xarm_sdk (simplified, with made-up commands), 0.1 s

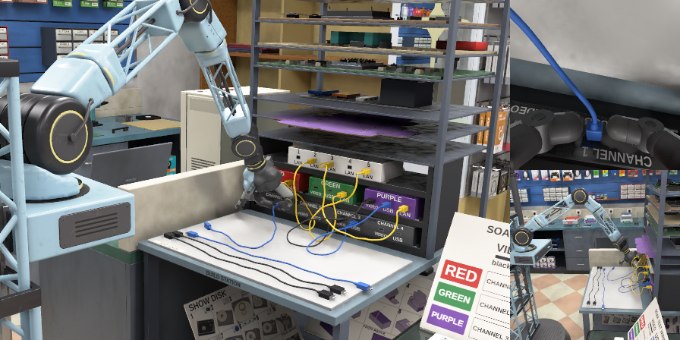R 909 189 50, 57 4 -82, -19 98 -8, 21, tips 0 -23 157, 30 123 159, 0 21 160, -30 125 157. Base. Camera -443 -998 579, 71 67 -23, 69 -72 3
arm.set_servo_cartesian([908.8, 189.4, 49.7, -174.4, 34.3, -166.1])
arm.set_gripper_position(114)
arm.move_thumb(0.0, -23.1, 157.4)
arm.move_index(30.3, 123.0, 158.6)
arm.move_middle(0.0, 20.7, 159.8)
arm.move_ring(-30.3, 124.7, 157.0)
base.move(0.0, 0.0, 0.0)

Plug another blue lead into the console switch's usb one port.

arm.set_servo_cartesian([908.5, 190.5, 50.2, -176.2, 36.7, -166.5])
arm.set_gripper_position(113)
arm.move_thumb(0.0, -23.4, 157.5)
arm.move_index(30.3, 125.4, 156.2)
arm.move_middle(0.0, 21.0, 159.8)
arm.move_ring(-30.3, 123.8, 157.6)
